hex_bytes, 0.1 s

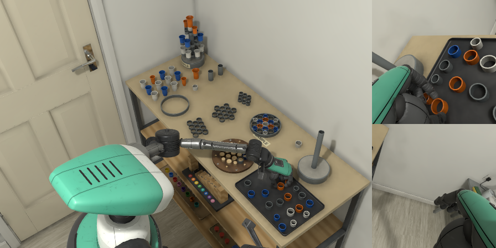R 188 1133 508, 0 100 0, 97 0 23, 96, tips 15 -12 123, 21 106 124, 4 106 125, -13 107 122, -28 104 102. L 264 1364 978, 3 100 -1, -100 3 2, 14, tips 15 -26 124, 16 -65 126, 6 -44 74, -10 -40 66, -22 -39 59. Base. Camera 1395, -6 71 70, 100 8 0

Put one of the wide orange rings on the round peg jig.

8008008008008008000008008008008008008008008008008008008008008008007E98167858017FF7C7FFF8007EF80180080E8018008007F38008007F37FF7F47E8800800800
